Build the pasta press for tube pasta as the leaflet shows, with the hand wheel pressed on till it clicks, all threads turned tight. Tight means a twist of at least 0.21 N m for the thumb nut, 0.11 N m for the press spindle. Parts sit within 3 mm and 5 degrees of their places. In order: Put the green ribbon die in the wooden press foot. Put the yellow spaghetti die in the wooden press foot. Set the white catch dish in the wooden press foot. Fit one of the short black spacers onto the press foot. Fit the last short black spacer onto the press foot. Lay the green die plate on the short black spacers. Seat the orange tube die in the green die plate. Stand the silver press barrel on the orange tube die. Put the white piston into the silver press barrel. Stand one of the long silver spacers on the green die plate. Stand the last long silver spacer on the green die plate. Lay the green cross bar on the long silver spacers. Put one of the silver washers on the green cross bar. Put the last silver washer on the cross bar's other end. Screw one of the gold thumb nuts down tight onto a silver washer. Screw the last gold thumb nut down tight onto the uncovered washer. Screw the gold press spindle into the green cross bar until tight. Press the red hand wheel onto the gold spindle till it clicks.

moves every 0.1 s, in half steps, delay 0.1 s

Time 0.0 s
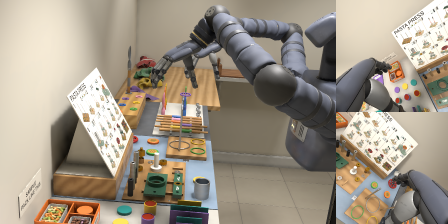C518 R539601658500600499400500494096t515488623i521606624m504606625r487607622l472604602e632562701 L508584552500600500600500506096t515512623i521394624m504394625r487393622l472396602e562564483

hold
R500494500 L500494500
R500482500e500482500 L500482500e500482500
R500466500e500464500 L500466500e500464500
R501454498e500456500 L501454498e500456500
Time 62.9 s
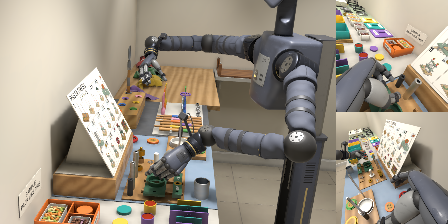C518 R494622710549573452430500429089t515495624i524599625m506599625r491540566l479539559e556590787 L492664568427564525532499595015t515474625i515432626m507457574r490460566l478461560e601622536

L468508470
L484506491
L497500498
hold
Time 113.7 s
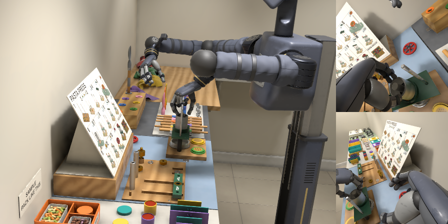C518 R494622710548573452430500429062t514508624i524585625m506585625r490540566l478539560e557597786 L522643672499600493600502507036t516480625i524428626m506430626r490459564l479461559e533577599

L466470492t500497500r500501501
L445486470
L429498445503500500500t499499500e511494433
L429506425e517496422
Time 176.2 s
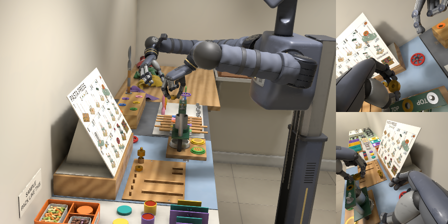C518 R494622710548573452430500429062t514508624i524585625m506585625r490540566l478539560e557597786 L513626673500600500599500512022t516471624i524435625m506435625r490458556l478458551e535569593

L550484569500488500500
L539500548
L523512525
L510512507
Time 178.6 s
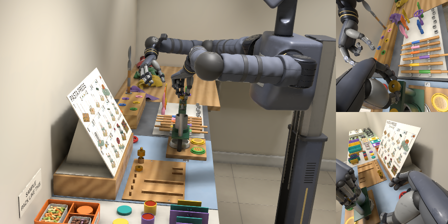C518 R494622710548573452430500429062t514508624i524585625m506585625r490540566l478539560e557597786 L523631687500600500544500410022t516472624i524435625m506435625r490458556l478458551e536577585

L498502499500576500500
L500502500500578500500
L500500500500580500500t499481494r500499499
L498502499500588500500
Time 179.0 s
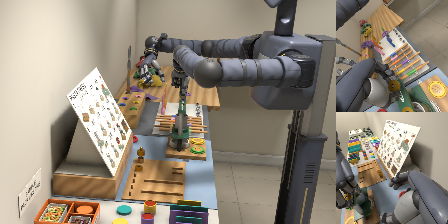C518 R494622710548573452430500429062t514508624i524585625m506585625r490540566l478539560e557597786 L523631687500600500487500401022t516472624i524435625m506435625r490458556l478458551e535583585

L500502500500600500500
L500502500500604500500
L500502500499598502500e491482594
L500500500499572502500
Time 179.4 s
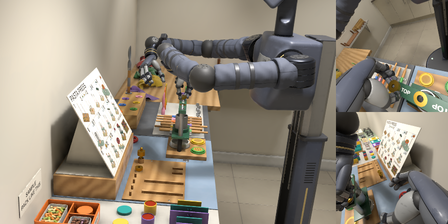C518 R494622710548573452430500429062t514508624i524585625m506585625r490540566l478539560e557597786 L523631687501600501424501435022t516472624i524435625m506435625r490457556l478458551e533590600

L500500500499534502500
L500500500500510500500
hold
hold
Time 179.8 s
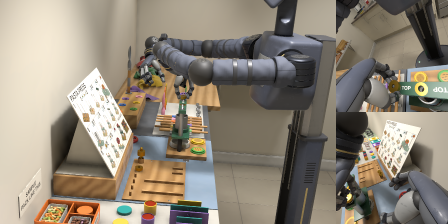C518 R494622710548573452430500429062t514508624i524585625m506585625r490540566l478539560e557597786 L523631687501600500410501456022t515472624i524435625m506435625r490457556l478458551e533587609

L506502502t500490498i500505499m500505499
L510504503500500503500t501500500i500501500m500501500
L515504507t500501500i500498500m500498500e500496497
L520504510t500500499i500496500m500496500
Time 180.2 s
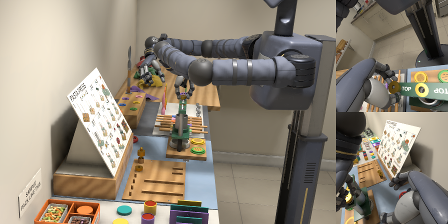C518 R493622710548573452430500429062t514508624i524585625m506585625r490540566l478539560e557597786 L524631687500600500410500456025t516476625i524436625m506436625r490457556l478458551e533587609

L520502520t500499499i500494500m500494500
L518502529t500500499i500491500m500492500r500501502l500501501
L520502530t499502499i500489500m500489500r500503503l501503503
L523500525t498498499m500491500r500502506l501502505
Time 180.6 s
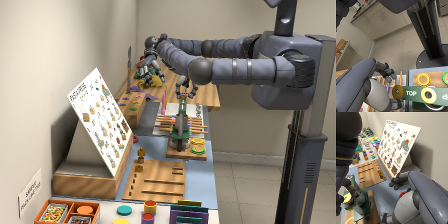C518 R493622710549573452430500429062t514508624i524585625m506585625r490540566l478539560e557597786 L526632691500600500410500455048t516490625i524427625m506428625r490458557l478459551e533587611

L526500515t500494499r500501504
L529500505t501490500l500500502
L528498493t505488500r500500502l500500502
L525498484t508488500
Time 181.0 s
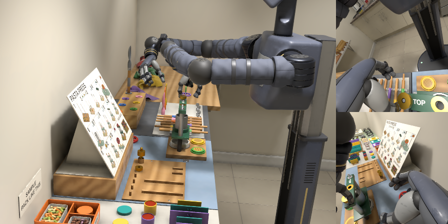C518 R493622710549573452430500429062t514508624i524585625m506585625r490540566l478539560e557597786 L531632694500600501410500456056t507492623i524421625m506421625r490460561l478461556e533588613

L517500475t510491500r500500502
L508500470t514493501r500500502l501500502e498494473
L493502470t514500502r500500502
L482502474t510506502r500500502l500500502
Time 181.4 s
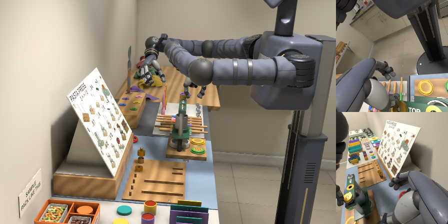C518 R494622710548573452430500429062t514508624i524585625m506585625r490540566l478539560e557597786 L534631690500600501410500457039t515475623i524421625m506421625r490460564l479461558e533587609

L475502483t505510502l500500501
L474504495t501511501r500500501
L477502507t497510500
L479500514t494509500
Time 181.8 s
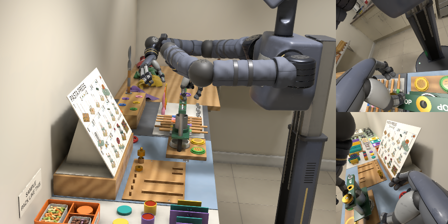C518 R494622710548573452430500429062t514508624i524585625m506585625r490540566l478539560e557597786 L529632687500600500410500456046t525482624i524421625m506421625r490460566l479461560e533587606

L487500520t492507500
L496500525t491503500
L506500525t489499500
L513498523t490494500
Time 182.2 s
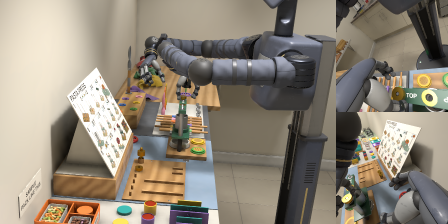C518 R493622710548573452430500429062t514508624i524585625m506585625r490540566l478539560e557597786 L527632691500600500411500455059t520495624i524421625m506421625r490460566l479461560e533587611

L523498515500500500500t492490500
L528498506t496488500
L526500495t501487500
L524500485t507488500
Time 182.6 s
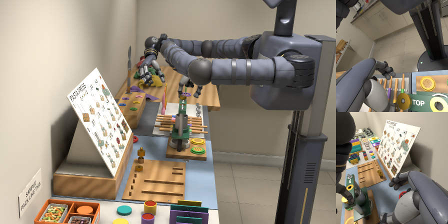C518 R493622710548573452430500429062t514508624i524585625m506585625r490540566l478539560e557597786 L531632694500600500410500456056t505491623i524421625m506421625r490460566l479461560e533588613

L515500477t511490501e498496476
L506500472t514494501
L495502471t514501502
L482504474t512507502
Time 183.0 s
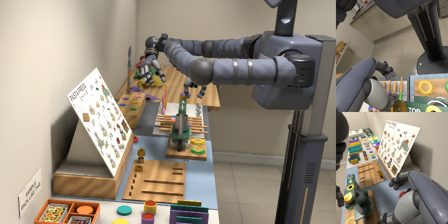C518 R494622710548573452430500429062t514508624i524585625m506585625r490540566l478539560e557597786 L534631690500600500410500456038t512474623i524421625m506421625r490460566l479461560e533587609

L473504482t508511501
L472504494t502514501
L474502505t497514501
L479500514t494512501
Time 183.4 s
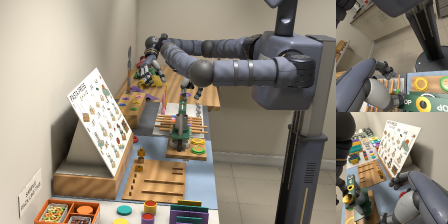C518 R494622710548573452430500429062t514508624i524585625m506585625r490540566l478539560e557597786 L529632687500600500411500455046t525482624i524421625m506421625r490460566l479461560e533588607

L489500521t492508500
L496500525t491504500
L506500525t491498499
L514500521t492494500
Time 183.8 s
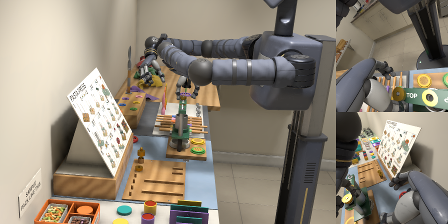C518 R493622710548573452430500429062t514508624i524585625m506585625r490540566l478539560e557597786 L527632691500600500411500455060t517495624i524421625m506421625r490460566l479461560e533588611

L523500513t495492500
L528500503t499490500e499496494
L525498494t503488500
L522498484t508488500
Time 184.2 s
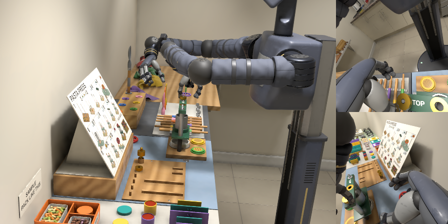C518 R493622710548573452430500429062t514508624i524585625m506585625r490540566l478539560e557597786 L530632694500600500410500455058t506494623i524421625m506421625r490460566l479461560e533588613

L517500478t512489501
L508500470t514493501
L497500468t517497502
L486502472t514505502
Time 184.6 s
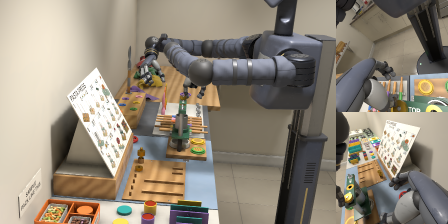C518 R494622711548573452430500429062t514508624i524585625m506585625r490540566l478539560e557596786 L534632690500600500410500456039t511475623i524421625m506421625r490460566l479461560e533588609

L475504483t509509501
L471504495t503512501
L475502506t498512501
L479500511t495510501
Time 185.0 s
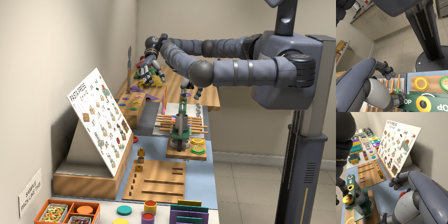C518 R494622710548573452430500429062t514508624i524585625m506585625r490540566l478539560e557596786 L529632687500600500411500455046t525482624i524421625m506421625r490460566l479461560e533588607

L476500505t494507500
L474500495t492504500
L483500492t493499500
Lt495496500
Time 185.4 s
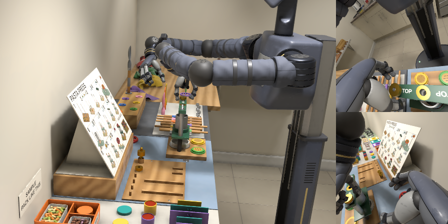C518 R494622710548573452430500429062t514508624i524585625m506585625r490540566l478539560e557596786 L525632688500600500411500455055t520490625i524421625m506421625r490460566l479461560e533588609

hold
hold
L508500503e500490497
L514500508t500499500e499490502
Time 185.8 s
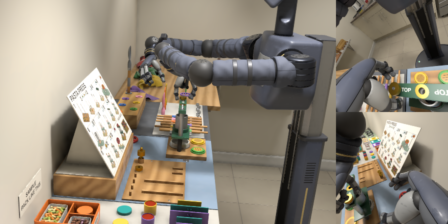C518 R494622710548573452430500429062t514508624i524585625m506585625r490540566l478539560e557596786 L524632687500600500411500455051t515487625i524421625m506421625r490460566l479461560e533588609

L515498517e501500508
L513500525e502502517
L515500527
L519498522t499493499
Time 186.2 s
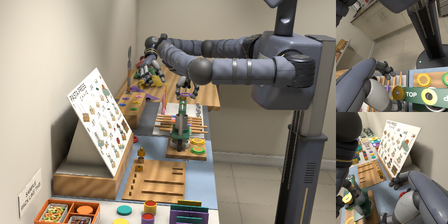C518 R493622710548573452430500429062t514508624i524585625m506585625r490540566l478539560e557597786 L527632691500600500411500455057t516493625i524421625m506421625r490460566l479461560e533587611

L525500514t500490499
L531500506t502487499
L529498495t505486500
L525498484t509486500
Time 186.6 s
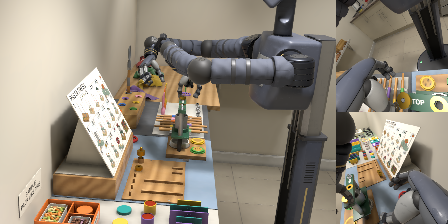C518 R493622710549573452430500429062t514508624i524585625m506585625r490540566l478539560e557597786 L531632694500600500410500456054t508489623i524421625m506421625r490460566l479461560e533587613

L517498475t511490500
L506500469t513495501
L493502472t510502501
L484502478t506506502
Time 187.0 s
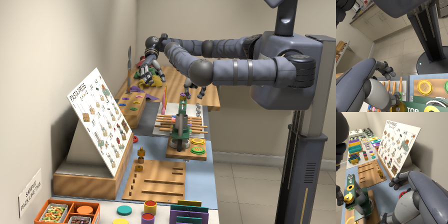C518 R494622710548573452430500429062t514508624i524585625m506585625r490540566l478539560e557597786 L534632690500600500410500456039t518474623i524421625m506421625r490460566l479461560e533588608

L477502487t502509501
L475502496t499510501
L475502506t495511501
L479500511t492510501
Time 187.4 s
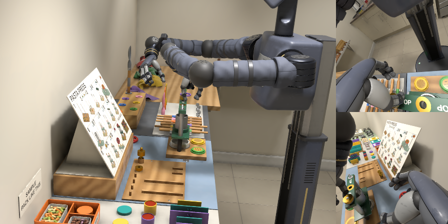C518 R494622710548573452430500429062t514508624i524585625m506585625r490540566l478539560e557597786 L529632687500600500411500455045t524481624i524421625m506421625r490460566l479461560e533588606

L475500506t491507500
L474500498t489503500e500490503
L484500495t494500500e500492500
Lt499497500
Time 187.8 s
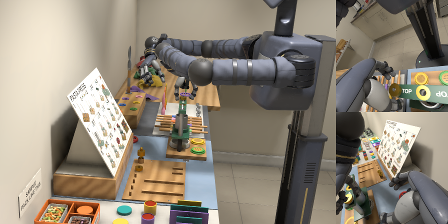C518 R493622710548573452430500429062t514508624i524585625m506585625r490540566l478539560e557597786 L524632688500600500411500455054t514490625i524421625m506421625r490460566l479461560e533587609

hold
Lt501497500
L500500500t501496500i500504500m500504500
L495500496500496500500t501495500i500505500m500505500
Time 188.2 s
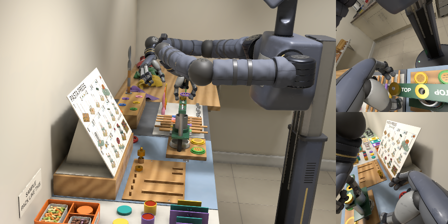C518 R494622710548573452430500429062t514508624i524585625m506585625r490540566l478539560e557597786 L524632687500600500411500455051t514486625i524421625m506421625r490460566l479461560e533587609

L490498493500484500500t500495500i500505500
L492498494499454502500t500495500i500505500m500505500
L498500496499422502500t500495500e504494422
L501500498502402501500t500496499m500501500
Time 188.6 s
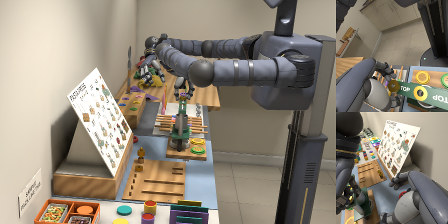C518 R493622710548573452430500429062t514508624i524585625m506585625r490540566l478539560e557597786 L522632687499600499424499434038t515480625i524428625m506427625r490460566l479461560e533587604

L501498498502396501500t500498500m500501500e510458414
L503498500503406500500t501492498i499504499m500504499r500500499l500500499
L503498500503420500500t500500501i500501500m500501500r499500500l501500500e512438459
L502500501501428498500t500501500i500499500r500500501
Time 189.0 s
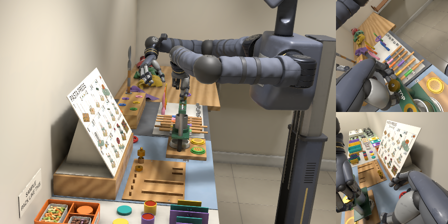C518 R494622710548573452430500429062t514508624i524585625m506585625r490540566l478539560e557597786 L523632686500600499487499401029t516474624i523431625m506431625r490460565l479461559e535580587

L502500501500430500500r500500501l500500501
L503500500500432500500e503478502
L503498500500432500500t500501500e496530502
L500500500500426500500e491550508
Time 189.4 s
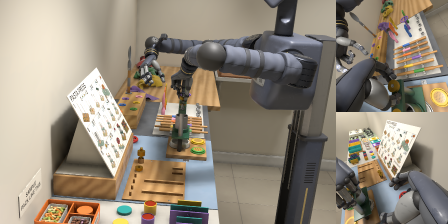C518 R494622710548573452430500429062t514508624i524585625m506585625r490540566l478539560e557597786 L523632686500600499538499408033t515477624i524429625m506429625r490460566l479461560e536569585

L497500500500416500500
L499500502500406500500
L500498503500396500500
L500500503499390502500
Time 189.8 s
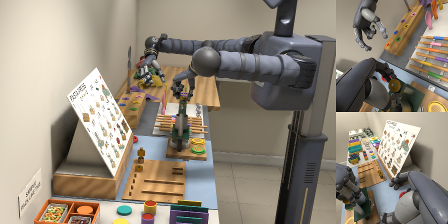C518 R493622710548573452430500429062t514508624i524585625m506585625r490540566l478539560e557597786 L523632686501600500582499442033t515477624i524429625m506429625r490460566l478461560e534575592

L500500503499392502500
L500500503497402500500e499508593
L500500500497438500500
L501500498497476500500
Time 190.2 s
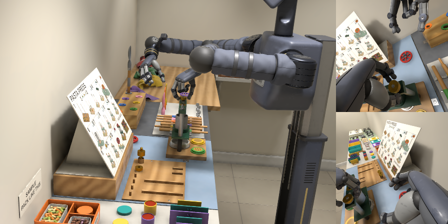C518 R493622710548573452430500429062t514508624i524585625m506585625r490540566l478539560e557597786 L523632687500600500597500523033t515477624i524429625m506429625r490460566l478461560e533577612

hold
hold
L500502500500504500500t500498500i500502500m500502500
L500502500501508498500t500495500i500504500m500504500
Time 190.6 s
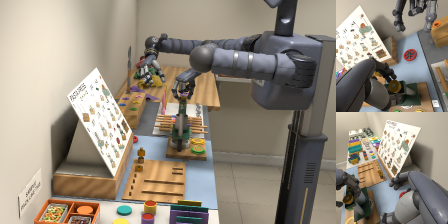C518 R494622710548573452430500429062t514508624i524585625m506585625r490540566l478539560e557597786 L523632687500600500596500528033t515477624i524429625m506429625r490460566l478461560e533577615

L501502498501514498500i500504500m500504500
L501500498500522500500t500496500i500504500m500504500
L501500498500536500500t500496500i500499500m500505500
L501500498500552500500t500496499i500502499m500501499r500500499l500500499
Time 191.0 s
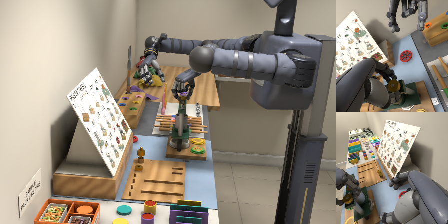C518 R494622710548573452430500429062t514508624i524585625m506585625r490540566l478539560e557597786 L523632687501600500598499517026t515473624i524433625m506433625r490460566l478461560e533577612

L501500498500564500500t500488496i499506498m500505497r500500497l501500498e501516440
Re500500500 L501500498500570500500t500485495i499508498m500506497l501500497
L498500499501570498500m500507498r500500497e505512431
L500500500502572501500t500485495i499508498m500508497r500500497l501500497
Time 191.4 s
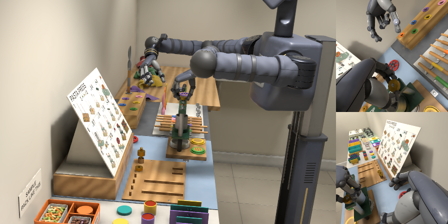C518 R493622710548573452430500429062t514508624i524585625m506585625r490540566l478539560e557597786 L523632686501600499594499465023t516471624i524433625m506434625r490460564l479461558e533578600

L501498498502572501500t501482495i499509498m500508497r500500497
L501500498500572500500t501480494i499510498m500510497r500500497l501499498
L500500500501572498500t501481494r500500497l500500498
L500500500501572498500i498510497m499510496l500500498
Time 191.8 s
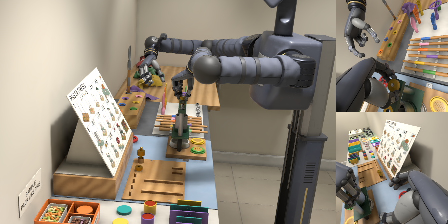C518 R493622710548573452430500429062t514508624i524585625m506585625r490540566l478539560e557597786 L523633686500600499562500422022t516470624i524433625m506434625r490460560l479460555e535580587

L501500498500574500500r500499497l500500498
L501500498500572500500
L500500500500566500500
L501498498500558500500r499499499l500499499
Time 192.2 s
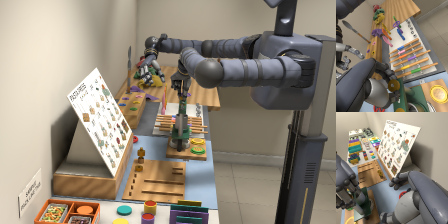C518 R493622710548573452430500429062t514508624i524585625m506585625r490540566l478539560e557597786 L523633686500600500513500401022t516470624i524433625m505434625r490459557l479461552e536582583

L503498500500536500500
hold
Lr500498499l500499499
hold
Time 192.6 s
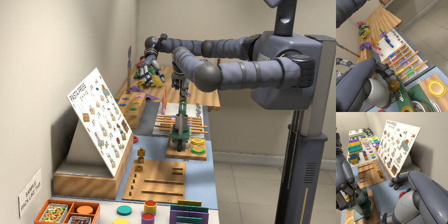C518 R493622710548573452430500429062t514508624i524585625m506585625r490540566l478539560e557597786 L523633686500600500491500400022t515470624i523433625m505434624r490458556l478459551e535586585

L501500498500504500500t501477492i499512497m500511496
L501500498500522500500t502470488i498515495m500514494
L501498498500542500500t502470487i498516495m500515494
L500500500500554500500t503469486i498517494m500517493e493516535
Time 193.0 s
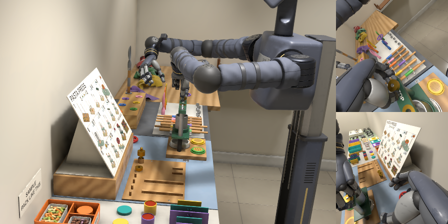C518 R494622710548573452430500429062t514508624i524585625m506585625r490540566l478539560e557597786 L523633686500600500480500402021t515470624i524434625m505434625r490457556l478459551e535587586

L500500500500560500500t503469487
L503498500500564500500
L503498500500562500500
L503500500500558500500e494498554
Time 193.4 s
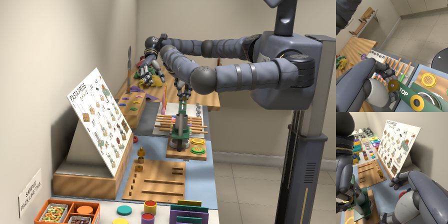C518 R493622710548573452430500429062t514508624i524585625m506585625r490540566l478539560e557597786 L523633686501600500439500421021t514470624i525435625m505434625r490457556l478459551e534591595

L503498500500550500500e494484551
L503498500500530500500
Lt504468486i497516495
L503498500499502502500
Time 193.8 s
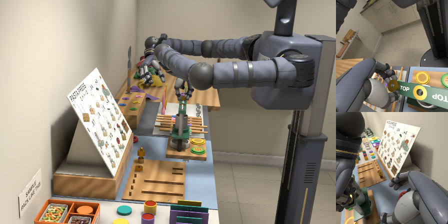C518 R493622710548573452430500429062t514508624i524585625m506585625r490540566l478539560e557597786 L522633686501600500418501443021t514470624i525435625m505435625r490457556l478459551e533590605

hold
L503498500499502502500
L503498500500520500500e499488517
L501500498500540500500e499476537
